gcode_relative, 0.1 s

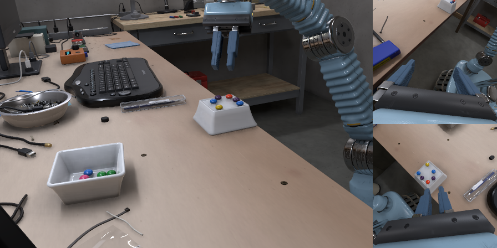R 506 -199 998, 35 46 -82, 81 -59 1, 20. L 392 295 944, 27 -76 -59, -91 -40 9, 94. Camera 789 437 1165, -27 -88 -39, -95 32 -6

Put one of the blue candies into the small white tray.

T1 G91 G1 X4.9 Y5.6 Z-1.5 A-0.5 B0.7 C-0.4 S20.1
